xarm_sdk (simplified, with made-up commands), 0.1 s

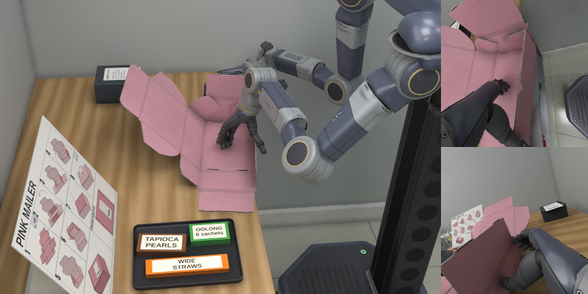R 428 -283 70, 29 86 -42, 95 -21 21, 74, tips 14 1 124, 22 91 125, 4 90 125, -12 91 122, -27 92 108. L 383 -74 33, -11 37 -92, -56 75 37, 96, tips 17 23 117, 17 -120 114, 4 -118 116, -12 -117 116, -28 -114 96. Base. Camera 589 1273 1080, -8 -79 -61, -100 9 1
right.set_servo_cartesian([428.1, -282.5, 69.7, 153.2, -62.0, 101.4])
right.set_gripper_position(658)
right.move_thumb(13.6, 1.2, 123.9)
right.move_index(21.7, 90.6, 124.5)
right.move_middle(3.8, 90.4, 124.9)
right.move_ring(-12.3, 91.0, 121.8)
right.move_little(-27.2, 91.9, 108.2)
left.set_servo_cartesian([383.4, -74.4, 33.1, 158.4, 6.9, -146.0])
left.set_gripper_position(850)
left.move_thumb(17.1, 22.9, 116.8)
left.move_index(17.3, -119.9, 114.1)
left.move_middle(4.0, -117.7, 115.7)
left.move_ring(-12.4, -116.7, 116.3)
left.move_little(-28.0, -113.6, 95.5)
base.move(0.0, 0.0, 0.0)

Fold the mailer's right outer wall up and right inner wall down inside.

right.set_servo_cartesian([441.8, -282.8, 63.2, 169.1, -62.6, 86.7])
right.set_gripper_position(646)
right.move_thumb(14.8, 2.7, 124.1)
right.move_index(21.2, 90.7, 125.6)
right.move_middle(3.8, 90.6, 124.9)
right.move_ring(-12.3, 91.1, 121.8)
right.move_little(-27.5, 93.4, 108.1)
left.set_servo_cartesian([382.9, -68.5, 21.6, 156.0, 6.0, -147.6])
left.move_thumb(15.2, 19.7, 118.3)
left.move_index(20.6, -117.2, 116.2)
left.move_middle(4.6, -121.9, 114.3)
left.move_ring(-12.5, -117.1, 115.8)
left.move_little(-28.1, -113.5, 95.7)
base.move(-0.2, 0.1, 0.0)
